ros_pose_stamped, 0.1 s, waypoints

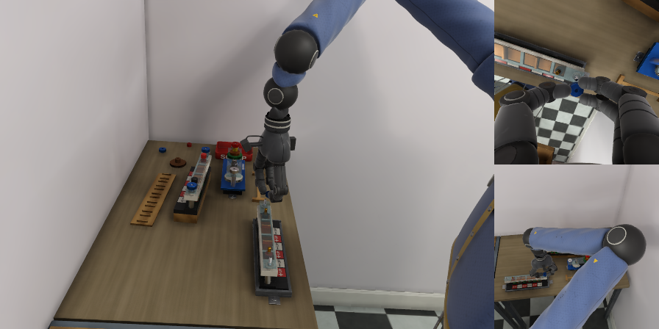R 596 -80 101, -1 -1 -100, 70 -72 0, 12, tips 0 -20 159, 15 12 161, -15 16 160. Base. Camera 265 726 611, 40 -80 -45, -87 -48 8
pose: {position: {x: 0.5963, y: -0.0801, z: 0.1014}, orientation: {x: 0.927, y: 0.376, z: -0.005, w: 0.001}}
gripper: {position: 0.0116}
thumb: {thumb_x: 0.0000, thumb_y: -0.0203, thumb_z: 0.1589}
index: {index_x: 0.0152, index_y: 0.0116, index_z: 0.1605}
middle: {middle_x: -0.0152, middle_y: 0.0159, middle_z: 0.1600}
base: {forward: 0.0000, left: 0.0000, turn_left: 0.000}

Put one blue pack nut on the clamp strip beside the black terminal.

pose: {position: {x: 0.6011, y: -0.0743, z: 0.1016}, orientation: {x: 0.928, y: 0.371, z: -0.004, w: 0.002}}
gripper: {position: 0.0000}
thumb: {thumb_x: 0.0000, thumb_y: -0.0148, thumb_z: 0.1567}
index: {index_x: 0.0152, index_y: 0.0066, index_z: 0.1576}
middle: {middle_x: -0.0152, middle_y: 0.0091, middle_z: 0.1566}
